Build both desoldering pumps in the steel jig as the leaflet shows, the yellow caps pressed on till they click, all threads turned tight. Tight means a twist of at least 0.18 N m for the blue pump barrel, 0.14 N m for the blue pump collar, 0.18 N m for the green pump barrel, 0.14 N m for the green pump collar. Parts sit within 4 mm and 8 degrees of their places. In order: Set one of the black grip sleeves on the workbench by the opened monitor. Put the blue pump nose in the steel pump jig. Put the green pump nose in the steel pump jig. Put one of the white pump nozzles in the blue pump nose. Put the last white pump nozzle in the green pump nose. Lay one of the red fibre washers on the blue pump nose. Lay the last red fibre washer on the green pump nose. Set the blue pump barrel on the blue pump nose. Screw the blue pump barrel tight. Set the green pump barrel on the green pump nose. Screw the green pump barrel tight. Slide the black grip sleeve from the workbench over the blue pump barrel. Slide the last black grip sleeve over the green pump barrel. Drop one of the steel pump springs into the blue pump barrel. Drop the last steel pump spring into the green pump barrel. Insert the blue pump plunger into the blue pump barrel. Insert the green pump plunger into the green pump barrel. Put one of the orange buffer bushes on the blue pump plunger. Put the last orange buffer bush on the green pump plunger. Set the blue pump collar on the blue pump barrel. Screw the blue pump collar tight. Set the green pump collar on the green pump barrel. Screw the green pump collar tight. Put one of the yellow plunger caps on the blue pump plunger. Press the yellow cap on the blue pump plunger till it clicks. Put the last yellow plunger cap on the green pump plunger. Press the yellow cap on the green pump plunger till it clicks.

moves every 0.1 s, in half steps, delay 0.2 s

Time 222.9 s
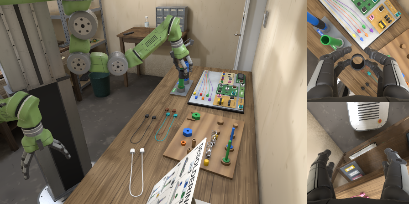C531 R396646388500600500578500562126t518426647i518574647m482574647r482426647e333605427 L540605515531594516546500411029t518523647i518477647m482475647r482525647e457585491

L506484593502478499500
L503500571502484499500m500515496r500485496
L501514543502490499500
L499516519m500516495r500484495
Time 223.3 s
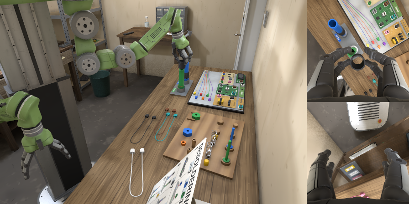C531 R396646388500600500578500562126t518426647i518574647m482574647r482426647e333605427 L542601537528594520560499420029t518523647i518477647m482475647r482525647e463581499

L497508504502498499500
hold
Lm500517495r500483495
hold
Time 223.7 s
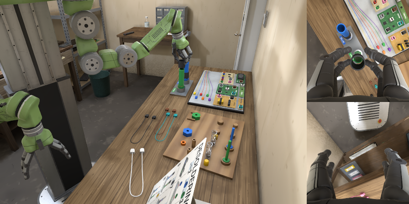C531 R396646388500600500578500562126t518426647i518574647m482574647r482426647e333605427 L542604541527594522563500422029t518523647i518477647m482475647r482525647e464583500

hold
Lm500518495r500482495
L498496497
Lr500481494
L496498497m500519494
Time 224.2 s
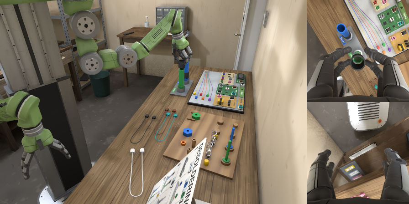C531 R396646389500600500578500562126t518426647i518574647m482574647r482426647e333605427 L542604541527594522563500422029t518523647i518477647m482475647r482525647e464583499

hold
Lr500480494
Lm500520494
L497504499
L499512498501500497500r500479493
L499512498m500521493
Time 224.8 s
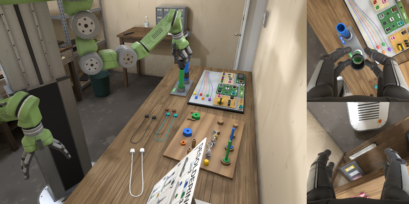C531 R396646388500600500578500562126t518426647i518574647m482574647r482426647e333605427 L542605541527594522563500422029t518523647i518477647m482475647r482525647e463583499

L497510499
L497508499
L497508499m500522493r500478493
hold
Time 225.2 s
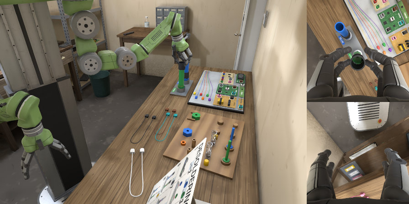C531 R396646388500600500578500562126t518426647i518574647m482574647r482426647e333605427 L542607540528593522563500422029t518523647i518477647m482475647r482525647e462585499

hold
Lr500477492
Lm500523492
Lt500503500i500497500m500520493r500479493
Lt500509500i500492500m500514494r500485494
Lt500514500i500487500m500507496r500492496
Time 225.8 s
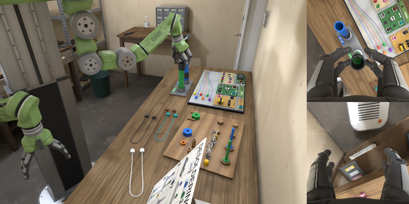C531 R396646388500600500578500562126t518426647i518574647m482574647r482426647e333605427 L542607540528593522563499422031t518523647i518477647m482475647r482525647e462585499

Lt500512500i500487500m500503497r500496496
Lm500501498r500499497
Lm500500499r500501499
Lm500498500r500503500
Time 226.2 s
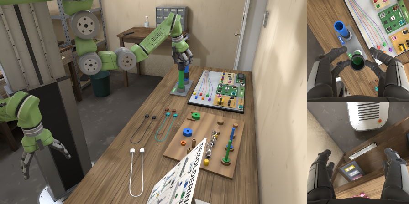C531 R396646388500600500578500562126t518426647i518574647m482574647r482426647e333605427 L542608540528593522563499422058t518537647i518463647m482473645r482526644e462586499

Lm500496500r500505501
Lm500494501r500506501
Lm500491502r500509502
Lm500492502r500508502
hold
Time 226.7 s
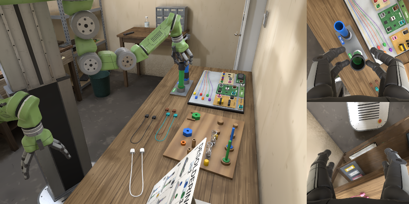C531 R396646388500600500578500562126t518426647i518574647m482574647r482426647e333605427 L542608540528593522563500422060t518538647i518462647m482469645r482531645e462586499

hold
hold
L495500498493500508500t500495500i500505500m500505500r500495500
L493502495486500519500
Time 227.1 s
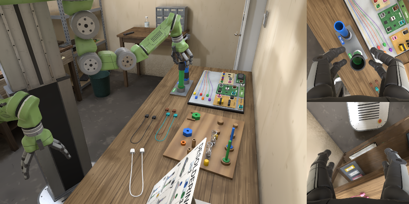C531 R396646388500600500578500562126t518426647i518574647m482574647r482426647e333605427 L542608540528593522563500422060t518538647i518462647m482462647r482538647e462586499

L492502493475500530500t500495500i500505500m500505500r500495500
L489504492470496537500t500499500i500501500m500501500r500499500
Re500502500 L492502493474476528500t500494499i500508499m500508499r500492499e536432523
Re500504500 L494500497484456516500t500498500i500502500m500502500r500498500e521456513
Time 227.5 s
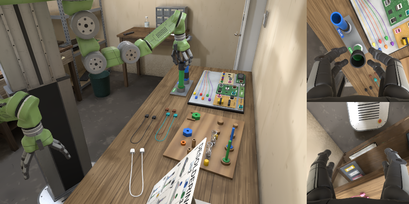C531 R396646388500600500578500562126t518426647i518574647m482574647r482426647e333605427 L540609539508599507563500423050t518533647i518466647m482467647r482533647e470574504

L494498497494456506500t500494499i500507499m500507499r500493499
L494498497498466501500t500501500i500499500m500498500r500501500
L496498497500482500500m500498500
hold
